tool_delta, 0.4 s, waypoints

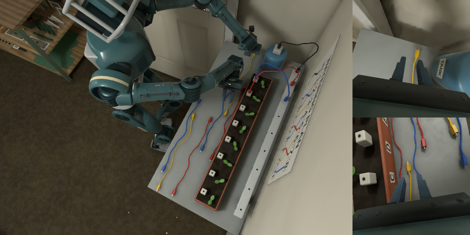R 114 1149 568, -15 86 -48, -91 7 42, 26. L 265 1147 866, 21 87 45, 91 -1 -42, 26. Base. Camera 2026, -12 92 38, 99 13 0

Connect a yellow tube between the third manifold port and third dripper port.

R500500500 L500500500 B510522467
